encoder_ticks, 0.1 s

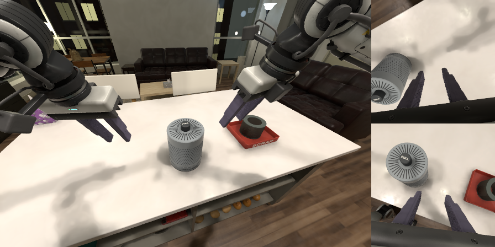R joints 106 51 -73 116 -83 96 43, 446 -176 255, 33 14 -93, 41 -91 0, 58. L joints 102 47 -73 119 -86 99 -112, 434 167 220, 30 -6 -95, 9 100 -4, 44. Torso joints 373. Base. Head -5 38. Camera 156 -8 475, 78 -7 -62, -9 -100 0
3249,2624,1221,3362,1108,3144,2535,58,3205,2582,1213,3398,1064,3176,770,44,373,0,0,2048,1990,2481

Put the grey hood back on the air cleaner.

done
